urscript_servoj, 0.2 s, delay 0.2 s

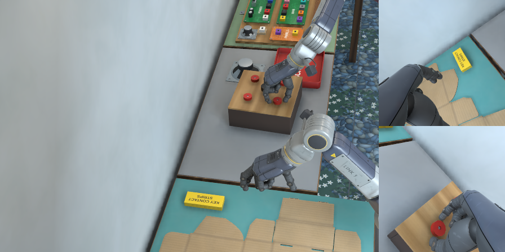R joints 31 98 -102 105 58 -63 76, 506 -61 97, 0 0 -100, 99 17 0, 20, tips 16 22 125, 16 72 126, 7 43 74, -10 40 66, -21 39 59. L joints 61 56 -44 102 47 -98 8, 501 358 164, 0 0 -100, -100 0 0, 96, tips 15 12 123, 23 -106 124, 6 -106 125, -10 -40 66, -21 -39 60. Torso joints 512. Base. Camera 424 1342 1288, 19 -71 -67, -98 -17 -10
servoj([0.5349, 1.7136, -1.7850, 1.8253, 1.0098, -1.0950, 1.3339]) # right
rq_move(202) # right
set_thumb([0.016, 0.022, 0.125]) # right
set_index([0.016, 0.072, 0.126]) # right
set_middle([0.007, 0.043, 0.074]) # right
set_ring([-0.010, 0.040, 0.066]) # right
set_little([-0.021, 0.039, 0.059]) # right
servoj([1.0575, 0.9788, -0.7596, 1.7759, 0.8189, -1.7108, 0.1357]) # left
rq_move(0) # left
set_thumb([0.015, 0.012, 0.123]) # left
set_index([0.023, -0.106, 0.124]) # left
set_middle([0.006, -0.106, 0.125]) # left
set_ring([-0.010, -0.040, 0.066]) # left
set_little([-0.021, -0.039, 0.060]) # left
set_torso([0.512])
set_base([0.000, 0.000, 0.0000])

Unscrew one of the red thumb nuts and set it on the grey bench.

servoj([0.2203, 1.6753, -1.7657, 1.6100, 1.1008, -1.6791, 2.0750]) # right
rq_move(207) # right
set_thumb([0.015, 0.025, 0.125]) # right
set_index([0.015, 0.069, 0.126]) # right
servoj([1.0575, 0.9797, -0.7589, 1.7769, 0.8198, -1.7121, 0.1365]) # left
set_ring([-0.010, -0.040, 0.067]) # left
set_little([-0.022, -0.039, 0.060]) # left
set_base([0.000, 0.000, 0.0001])
